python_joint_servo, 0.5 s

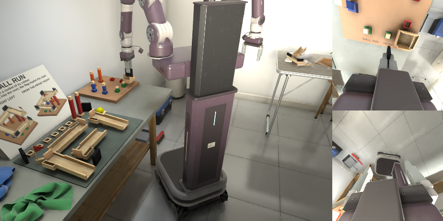R joints 83 6 31 127 -1 16 -14, 88 -435 220, 0 0 -100, -93 -36 0, 94. L joints 17 24 37 105 -3 14 33, 365 284 143, -1 1 -100, 73 -68 -1, 7. Torso joints 727. Base. Camera -1008 606 690, 79 -33 -52, -39 -92 0
right.servo_j([1.456, 0.106, 0.533, 2.222, -0.012, 0.280, -0.237])
right.gripper.move(0.094)
left.servo_j([0.296, 0.421, 0.646, 1.832, -0.051, 0.245, 0.571])
left.gripper.move(0.007)
torso.move(0.727)
base.move(0.000, 0.000, 0.000)

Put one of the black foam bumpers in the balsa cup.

right.servo_j([1.456, 0.106, 0.533, 2.222, -0.011, 0.280, -0.238])
left.servo_j([0.152, 0.631, 0.521, 1.545, -0.006, 0.436, 0.644])
left.gripper.move(0.000)
